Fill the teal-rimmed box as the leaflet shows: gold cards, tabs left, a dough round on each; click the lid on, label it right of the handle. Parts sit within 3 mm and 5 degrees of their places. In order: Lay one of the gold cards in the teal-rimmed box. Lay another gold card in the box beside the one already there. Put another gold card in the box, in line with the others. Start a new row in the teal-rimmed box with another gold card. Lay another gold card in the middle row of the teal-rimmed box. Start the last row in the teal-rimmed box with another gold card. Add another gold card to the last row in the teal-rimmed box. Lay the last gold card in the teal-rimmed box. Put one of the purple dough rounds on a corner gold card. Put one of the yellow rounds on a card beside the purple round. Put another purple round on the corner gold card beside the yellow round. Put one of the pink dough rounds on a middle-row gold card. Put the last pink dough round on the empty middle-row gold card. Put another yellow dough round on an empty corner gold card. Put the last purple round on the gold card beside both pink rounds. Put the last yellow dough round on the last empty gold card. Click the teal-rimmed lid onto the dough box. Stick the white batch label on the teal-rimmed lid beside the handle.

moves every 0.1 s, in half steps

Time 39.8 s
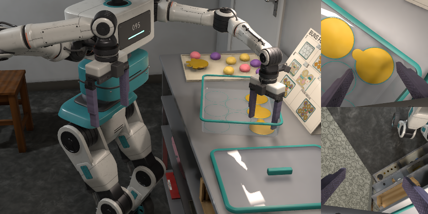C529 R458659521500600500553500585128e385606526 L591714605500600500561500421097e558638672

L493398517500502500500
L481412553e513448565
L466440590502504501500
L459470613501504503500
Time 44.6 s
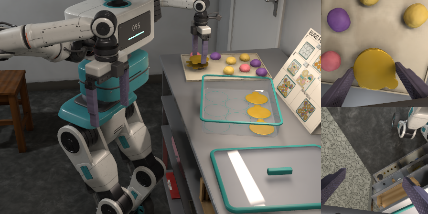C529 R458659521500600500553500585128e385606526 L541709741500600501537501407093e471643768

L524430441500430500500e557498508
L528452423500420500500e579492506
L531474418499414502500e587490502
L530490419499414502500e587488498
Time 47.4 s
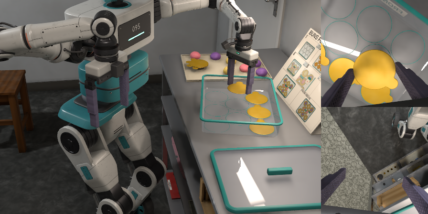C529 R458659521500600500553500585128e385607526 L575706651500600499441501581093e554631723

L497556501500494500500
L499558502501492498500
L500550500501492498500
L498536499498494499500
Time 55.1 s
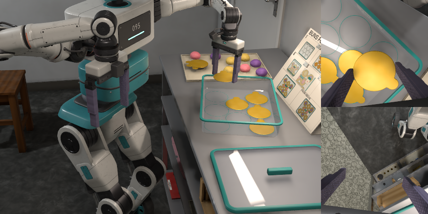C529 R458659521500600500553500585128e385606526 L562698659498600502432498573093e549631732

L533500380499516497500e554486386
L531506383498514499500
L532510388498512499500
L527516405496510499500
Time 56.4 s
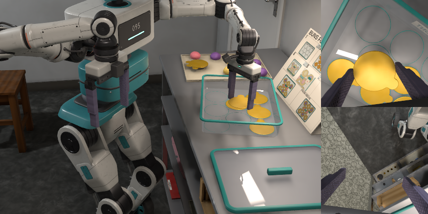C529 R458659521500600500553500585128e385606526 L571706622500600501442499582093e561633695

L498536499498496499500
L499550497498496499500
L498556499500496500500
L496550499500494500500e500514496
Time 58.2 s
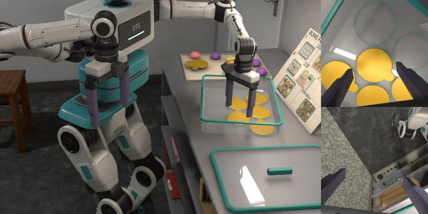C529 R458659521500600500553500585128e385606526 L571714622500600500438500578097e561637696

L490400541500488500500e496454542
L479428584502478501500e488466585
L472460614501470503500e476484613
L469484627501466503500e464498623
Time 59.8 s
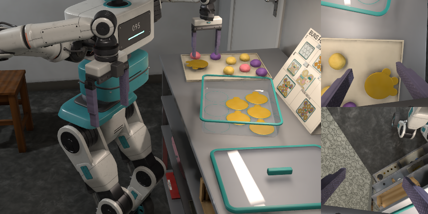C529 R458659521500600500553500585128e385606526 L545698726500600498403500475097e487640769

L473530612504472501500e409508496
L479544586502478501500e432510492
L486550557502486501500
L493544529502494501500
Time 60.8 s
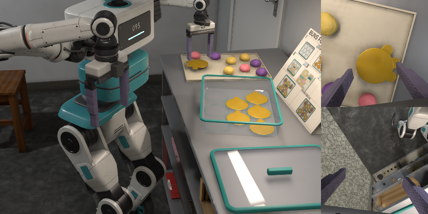C529 R458659521500600500553500585128e385606526 L541710743499600500408499461097e471642768

L498514499501502498500
L498522499501504498500
L498526499500504500500
L500524500
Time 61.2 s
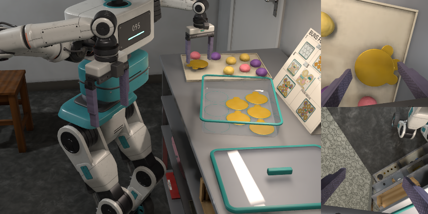C529 R458659521500600500553500585128e385606526 L541714743500600500407500463103e470642768

L500516500
L500510500e498508499
hold
L499502502
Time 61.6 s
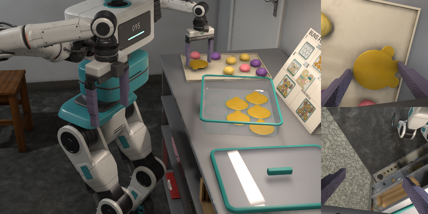C529 R458659521500600500553500585128e385606526 L541717743500600500407500463103e470643768

hold
L500500500
hold
L500500500500500500488
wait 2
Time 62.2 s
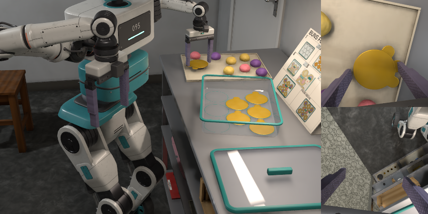C529 R458659521500600500553500585128e385606526 L541717743500600500407500463103e470643768

hold
hold
hold
L500496500500500500497
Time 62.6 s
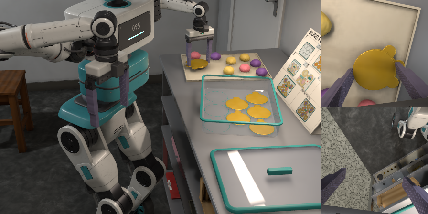C529 R458659521500600500553500585128e385606526 L541717743500600500407500463093e470643768

L500474500
L500450494500504500500
L506428470500518500500e523494503
L513416441500536500500e545494507
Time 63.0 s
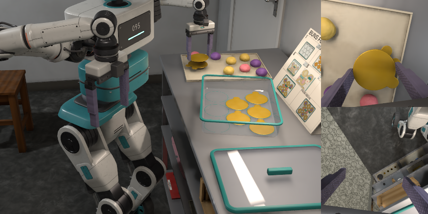C529 R458659521500600500553500585128e385606526 L541707740500600500405500469093e471642768

L519436409502552501500e576492509
L522466384502562501500e609488502
L525486372499568502500e627484495
L526496370499572502500e636484483
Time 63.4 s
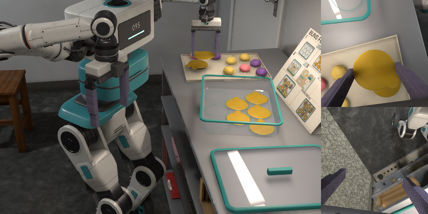C529 R458659521500600500553500585128e385606526 L546697717500600501401500513093e493639769

L526500370498574499500
L526500370498572499500
L525506372499566502500
L526510375497560501500
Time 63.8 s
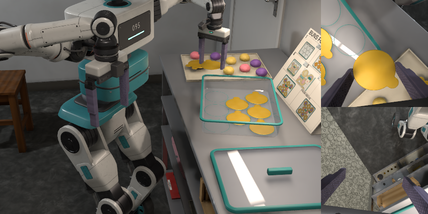C529 R458659521500600500553500585128e385606526 L551697692500600501418499557093e525634758

L521516392498546499500
L517522414498532499500
L512526442498518499500
L508528469498508499500
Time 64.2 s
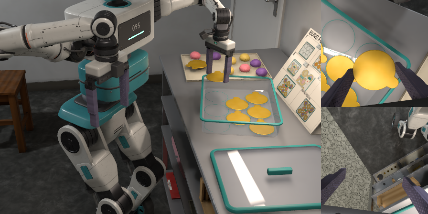C529 R458659521500600500553500585128e385606526 L555702669500600502441499581093e542633742

L503518488
hold
hold
hold
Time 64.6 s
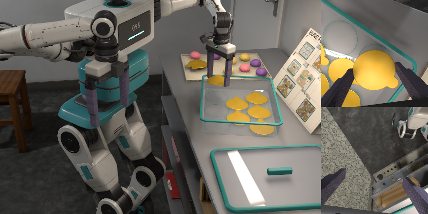C529 R458659521500600500553500585128e385606526 L555704668500600501442499581093e543633741

hold
L500520500
L500542500498498499500
L500556500498496499500
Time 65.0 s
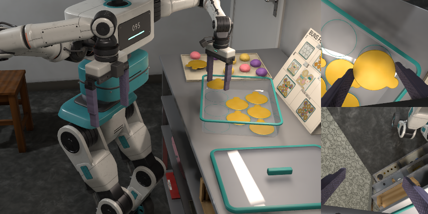C529 R458659521500600500553500585128e385606526 L555710668500600500441500581093e543634741

L498558499500496500500
L498548499500496500500
L498536499
L498524499
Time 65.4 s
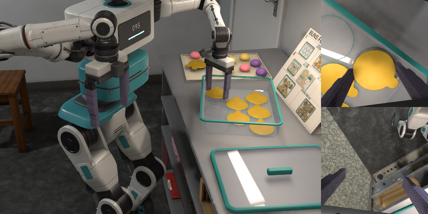C529 R458659521500600500553500585128e385606526 L555720668500600500439500579093e544637740

L500516500
L500508500
L500504500
L500502500
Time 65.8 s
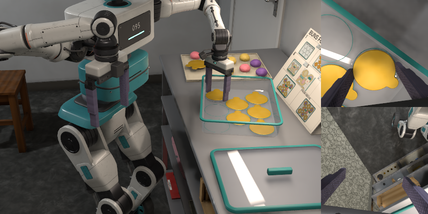C529 R458659521500600500553500585128e385606526 L555722668500600500439500579093e544638740

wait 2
L500500500500500500504
hold
L500496500
L500476500
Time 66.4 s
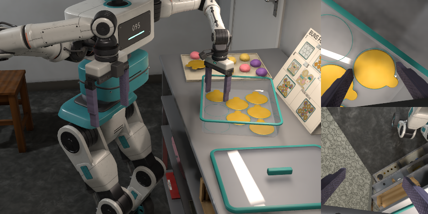C529 R458659521500600500553500585128e385606526 L555722668500600500439500579097e544638740

L499450502e496480509
L498418506499504502500
L497398518500510500500
L490414558502522501500
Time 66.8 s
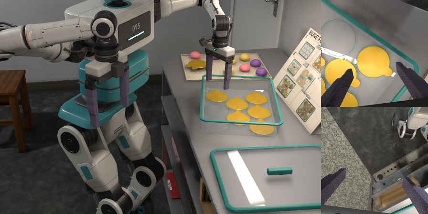C529 R458659521500600500553500585128e385606526 L555708669500600500441500581097e541633744

L481442596502534501500
L477468618500542500500
L476486624500548500500
L475496628502552501500
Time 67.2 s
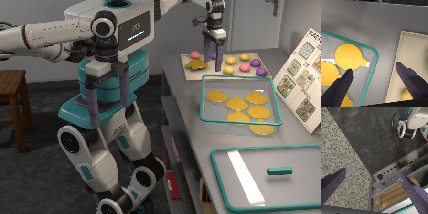C529 R458659521500600500553500585128e385606526 L550697693501600499469502595097e518635762

L475502628502556501500e360524548
L475504628502556501500e362526533
L475506628502552501500e373520516
L476514626504548501500e386516506
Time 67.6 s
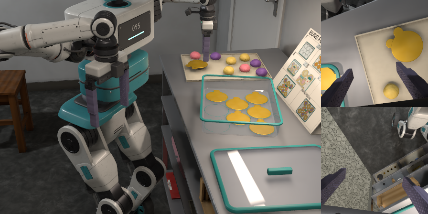C529 R458659521500600500553500585128e385606526 L545697720500600498509502600097e488641769

L479526619503544499500e403508496
L481540596503534499500e423504493
L485550569504522500500e451502493
L493548540504512501500e480504496
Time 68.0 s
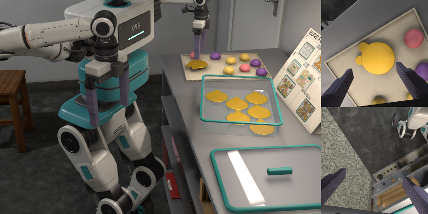C529 R458659521500600500553500585128e385606526 L541705741500600498535501594097e471642768

L498538516502506501500
L500520504
hold
hold
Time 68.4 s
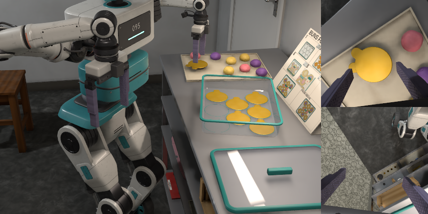C529 R458659521500600500553500585128e385606526 L541710743500600499537501593097e470643768

hold
L497506501500502500506
L496514500500506500500
L496522499500508500500
L496528499502506501500
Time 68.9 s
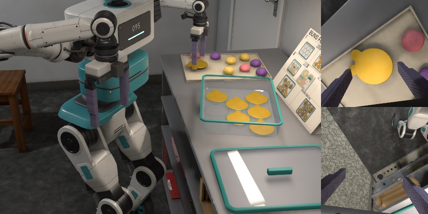C529 R458659521500600500553500585128e385606526 L540713743500600499541501591103e469643768

L497524501
L497516501
L500510500
L500506500
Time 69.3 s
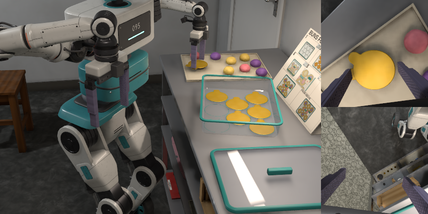C529 R458659521500600500553500585128e385606526 L540717743499600500542500591103e470642768

hold
hold
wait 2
L500500500500500500488
hold
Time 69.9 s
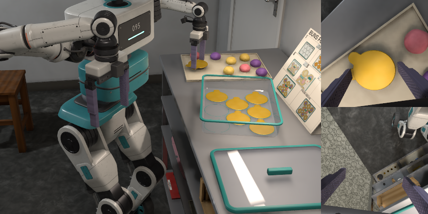C529 R458659521500600500553500585128e385606526 L540718743500600500542500591103e470642768

hold
hold
hold
L500500500500500500496
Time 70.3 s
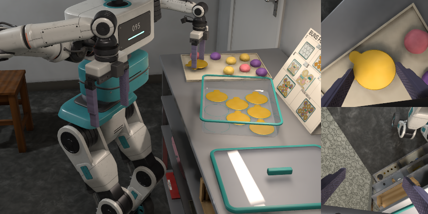C529 R458659521500600500553500585128e385606526 L540717743500600500542500591093e470642768

L500486500
L500462500e494502500
L501438486500512500500e504498501
L504418457500530500500e524494505
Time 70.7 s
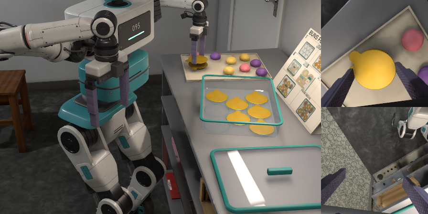C529 R458659521500600500553500585128e385606526 L540710742500600500545500589093e469642768

L509422424500546500500
L514448394499560502500
L515476375499570502500
L516492369499576502500e630486493
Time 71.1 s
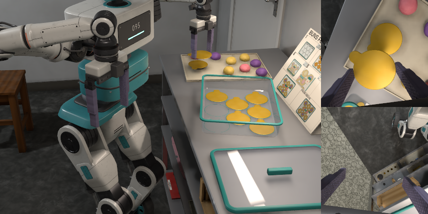C529 R458659521500600500553500585128e385606526 L542698720500600500578500562093e487639769

L516498369500580500500e639492480
L516500369498586499500
L516502369497588501500
L516502369497586501500
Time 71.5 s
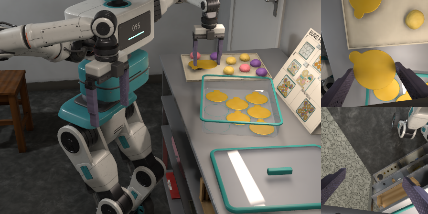C529 R458659521500600500553500585128e385606526 L546697692499600501600501503093e519635761

L517500367498584499500
L517500367498582499500
L517504367497576501500
L518506369497568501500e585482379
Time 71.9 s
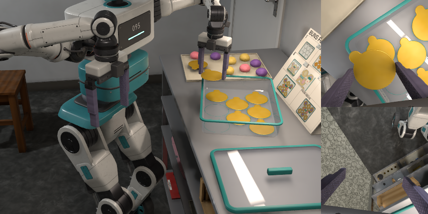C529 R458659521500600500553500585128e385606526 L549698663499600502583502445093e546631737

L515512381496556499500
L514518400496542499500
L510526426496528499500
L509530456498514499500
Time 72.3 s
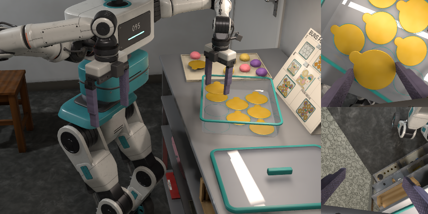C529 R458659521500600500553500585128e385606526 L551701641499600501560501420093e557631715

L506524479498506499500
hold
L501502498
hold
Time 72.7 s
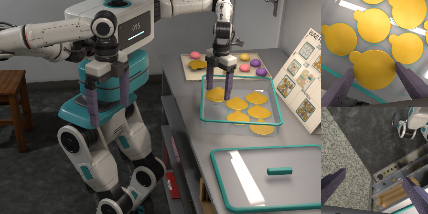C529 R458659521500600500553500585128e385606526 L552705639500600501558501418093e558632713

hold
L500518500500498500500
L500540500500496500500
L500554500500496500500
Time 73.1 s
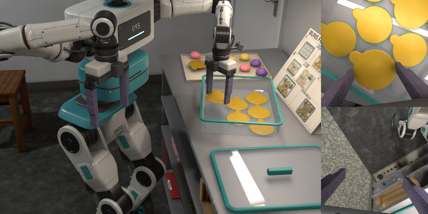C529 R458659521500600500553500585128e385606526 L552710639500600501559501420093e558634713

L500558500498496499500
L500550500498496499500
L500536500500496500500
L498522499
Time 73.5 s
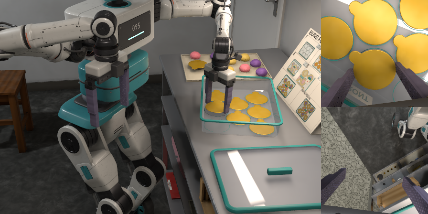C529 R458659521500600500553500585128e385606526 L552720639499600501562501421093e558639712

L500514500500498500500
L500510500
L500506500
L500502500
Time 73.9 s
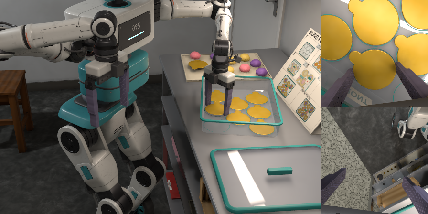C529 R458659521500600500553500585128e385606526 L552722639500600500562500422093e558640712

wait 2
L500500500500500500510
L500500500500500500504
L500488500e501490498
L500464500e500480504
L499432504e499468508
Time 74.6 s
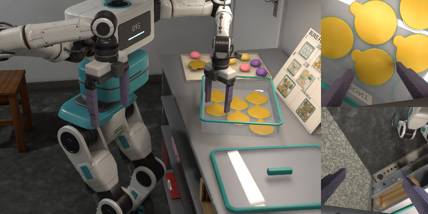C529 R458659521500600500553500585128e385606526 L552718638500600500562500422097e558638712

Re500500500 L498404510500502500500e496458516
L496404537500504500500
L490426578500504500500
L486454611502506501500
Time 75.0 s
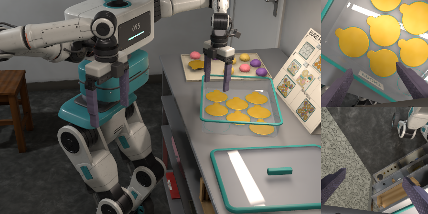C529 R458659521500600500553500585128e385606526 L550698650500600499560499420097e554630723

L485480625502508501500
L486494628502510501500
L485500630502510501500
L483500629502510501500
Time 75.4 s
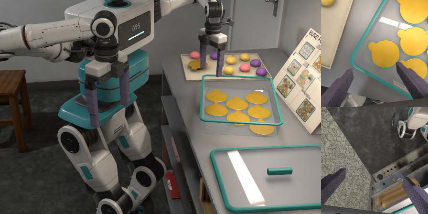C529 R458659521500600500553500585128e385606526 L547696678500600499554499416097e536633749

L483502629502510501500
L485502630502510501500e359524573
L485502630502510501500e355526556
L483502629502510501500e355524539
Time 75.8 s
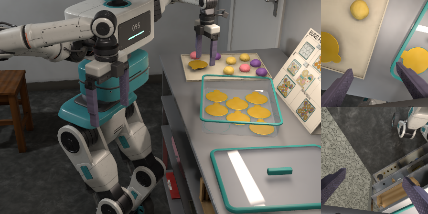C529 R458659521500600500553500585128e385606526 L544697706500600499547499412097e505638767

L484504631504510501500e369520521
L485510630504508501500e380516508
L485520625502508501500e396510497
L487534609503506499500e419506492
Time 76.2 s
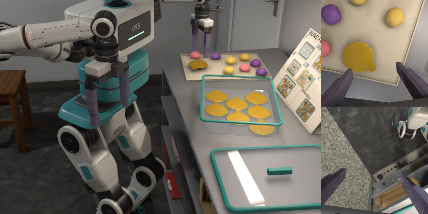C529 R458659521500600500553500585128e385606526 L541700733500600499541499409097e477642769

L489548582503504499500e441504492
L494550553e471502493
L498544527e486502497
L501530509503500499500e494502500
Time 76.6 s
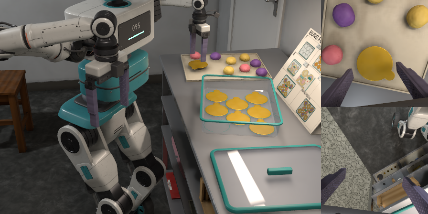C529 R458659521500600500553500585128e385606526 L539710743500600500540500408097e469643768

Le500500500
hold
L500500500
hold
L500504500500504500506
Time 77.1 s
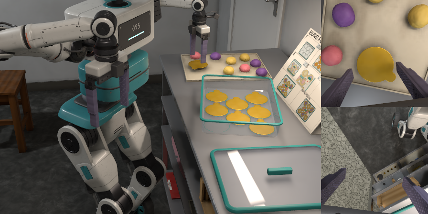C529 R458659521500600500553500585128e385606526 L539710743500600500540500408097e469643768

L503510499500510500500
L503518499500512500500
L503526499501512503500
L503526499500510500500
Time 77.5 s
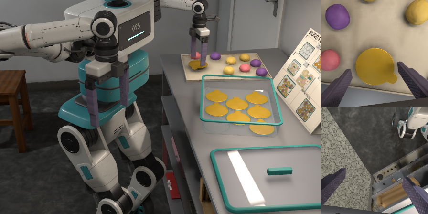C529 R458659521500600500553500585128e385606526 L540713743500600500534500406103e470642768

L500520500500504500500e503506499
L500512500e503508499
L500508500
hold
